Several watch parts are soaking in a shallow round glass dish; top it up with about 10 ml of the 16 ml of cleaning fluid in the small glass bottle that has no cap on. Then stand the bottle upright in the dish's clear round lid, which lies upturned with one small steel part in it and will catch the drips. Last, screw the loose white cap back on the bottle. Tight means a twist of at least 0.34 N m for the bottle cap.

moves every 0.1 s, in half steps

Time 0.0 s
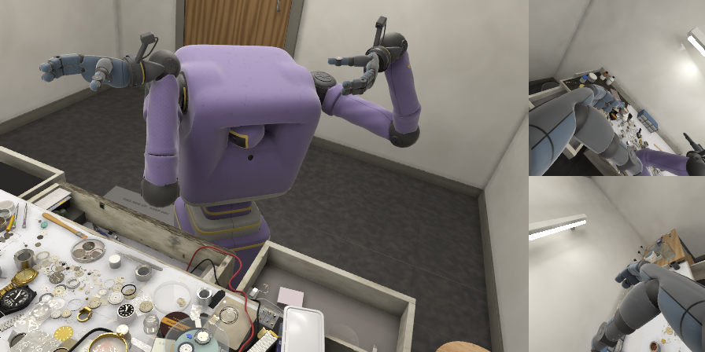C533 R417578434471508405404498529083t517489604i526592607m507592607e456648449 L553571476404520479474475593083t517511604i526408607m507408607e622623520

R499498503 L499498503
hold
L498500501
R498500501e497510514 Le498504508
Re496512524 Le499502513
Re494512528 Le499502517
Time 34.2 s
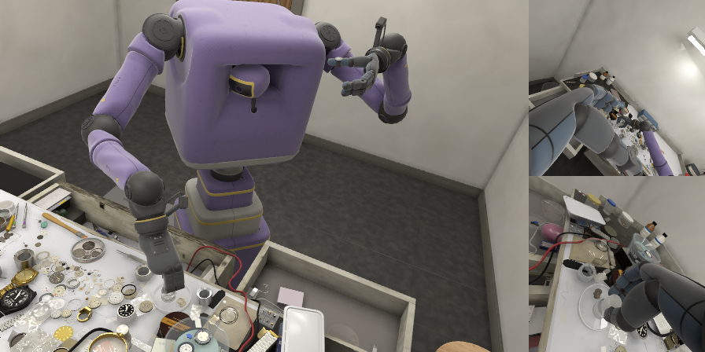C533 R472664391500600501549501413016t517522605i526554606m507554606e415627471 L553571476404520479474475593083t517511604i526408607m507408607e618616545

R499506503498500501500t504525492i500484493
hold
hold
hold
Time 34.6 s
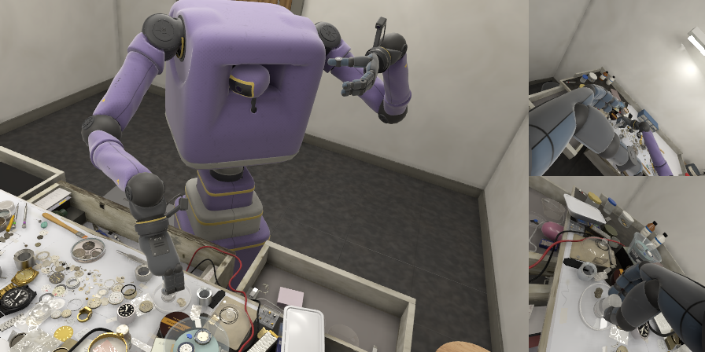C533 R472665391500600500549500413016t517522605i526554606m507554606e415627471 L553571476404520479474475593083t517511604i526408607m507408607e618616545

hold
hold
R499478503498494496500 L481520494507502508500t500497501i500502500m500501500
R500454504494490494500 L463544486513504516500t500492502i500506501m500503500
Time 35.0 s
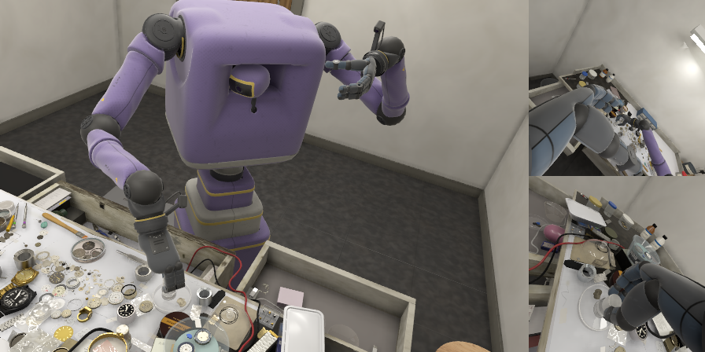C533 R472662392501600499552499414016t517522605i526554607m507554607e415627471 L550575475403517481476470593083t517510605i526409607m507409607e617617544

R496434509493484492500 L450558479518506520500t500495502i500504501
R492426518492478490500 L442566477519508522500t500485503i500512501m500507501
R489442522491474487500 L436572475520508523500t500497501i500501500m500501500
R488466525488470486500 L436574475521506525500t500491501i500506500m500502500
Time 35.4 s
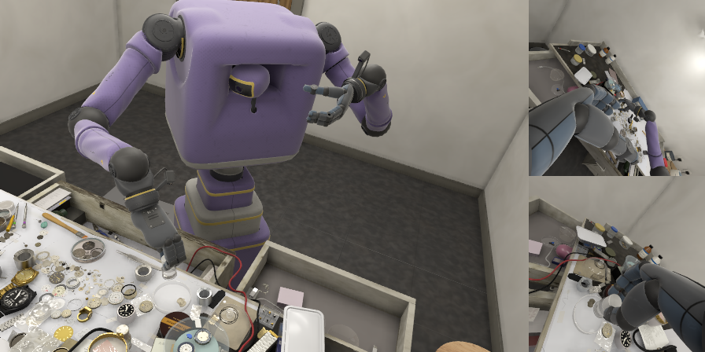C533 R470649395510599493565488425016t517522605i526554607m507554607e407624472 L537589469401502488488454588069t517500607i526415607m507415607e608628543

R489476526487468484500 L436574475523506526500t500503499i500501499
R489478529490470485500 L436572475523506526500t500493501i500509500m500504500
R486480533488470486500 L436574475521506525500t500505499i500501500m500499500
R485482535487468484500 L437574477521508525500t500493500i500507500m500503500
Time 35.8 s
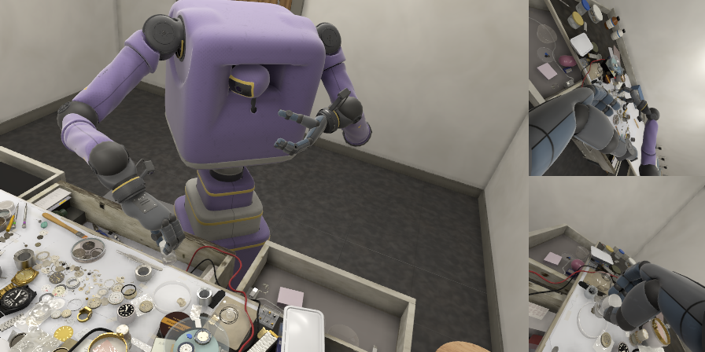C533 R468645401522597487579474445016t517522605i526554607m507554607e399623477 L523605463402483492504439579065t517498607i526418607m507418607e595639542

R485482535489468483500 L437574477522508524500t500505498i500501499m500501499
R485482535488468486500 L439572476522506524500t500503498i500503499m500503499
R485482535488468486500 L439572476522506524500t500503499i500502500m500502500e459514493
R485482535488468486500 L439572476521506525500t500499500i500503500e478500485
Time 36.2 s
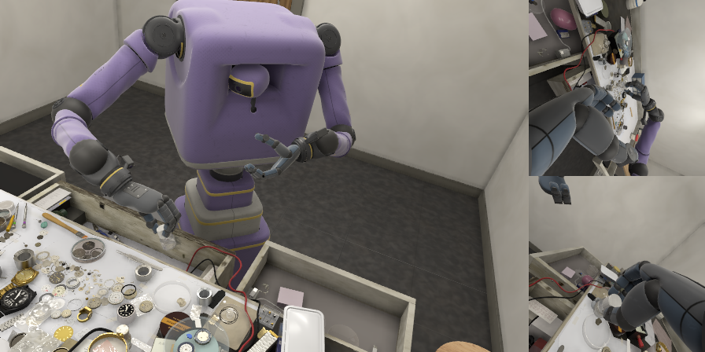C533 R465642409536592485586461468016t517522605i526554607m507554607e394624482 L509621457406466493521428566063t517500606i526421607m507421607e583645542

R488482536488468486500 L439574476521506525500t500487501i500511500m500506500e461506483
R488482536488468486500 L439572476522506524500t500497500i500504500m500504500
R485480535490468485500 L437572477523506526500t500499499i500503500m500503500
R485482535490470485500 L438570479523508526500t500501499i500502500m500502500e422504479
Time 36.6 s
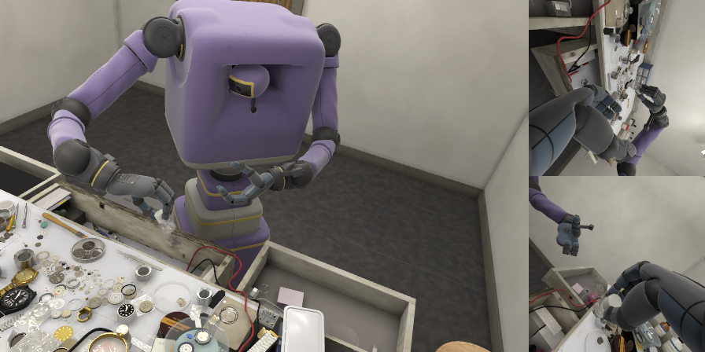C533 R462638416549586488586450493016t517522605i526554607m507554607e392626485 L495637451415449491540424552053t517494606i526426607m507426607e570648539

R487482534488470486500 L440568478521508525500e434488467
R489482534488470486500 L442564477519506522500t500497500i500503500e439478460
R489482534488468486500 L444548481517504518500t500497500m500502500e442472456
R487484534488468486500 L446524484514502513500t500491500i500506499m500503500e448468460
